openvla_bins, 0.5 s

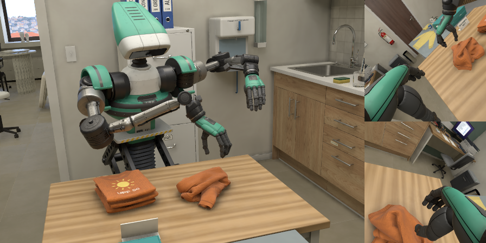R 119 108 1351, 4 96 29, 94 6 -33, 46, tips 15 16 125, 21 77 125, 4 77 125, -12 78 122, -27 80 109. L 285 -61 1566, 4 99 11, 2 -12 99, 96, tips 15 12 123, 21 -106 124, 4 -106 125, -13 -107 122, -28 -104 102. Base. Camera 641, -4 -96 -28

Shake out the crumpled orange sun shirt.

149 157 154 127 107 121 123 128 128 128 128 128 128 128 128 128 128 128 128 128 128 128 133 134 138 120 154 139 255 128 128 128 128 128 128 128 128 128 128 128 128 128 128 128 128 128 128
